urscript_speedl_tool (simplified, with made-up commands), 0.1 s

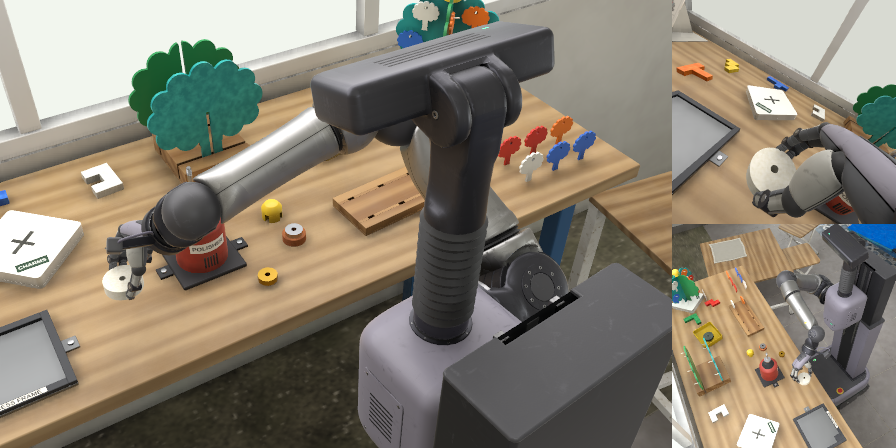R -293 735 748, -35 92 -19, -48 0 88, 45, tips 12 9 104, 20 67 105, 5 67 105, -8 34 49. Base. Camera 853, 0 65 76, 100 0 0

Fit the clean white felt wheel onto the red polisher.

speedl(in_tool([-0.009, 0.078, -0.204, -0.15, 0.00, 0.36]), a=5)
rq_move(159)
set_thumb([-0.010, 0.002, -0.002])
set_index([0.000, 0.000, 0.000])
set_middle([0.000, 0.000, 0.000])
set_ring([0.000, 0.000, 0.000])
set_base([0.000, 0.000, 0.00])
